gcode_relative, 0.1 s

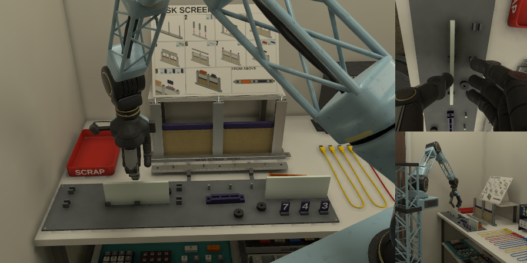R 742 208 123, 9 -5 -100, 90 -43 10, 24, tips 0 -25 176, 30 23 178, 0 23 178, -30 23 178. Base. Camera -116 449 761, 76 -39 -52, -46 -89 -1

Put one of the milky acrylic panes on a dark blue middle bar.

G91 G1 X-3.6 Y2.1 Z-2.8 A0.0 B0.0 C0.0 S24.8
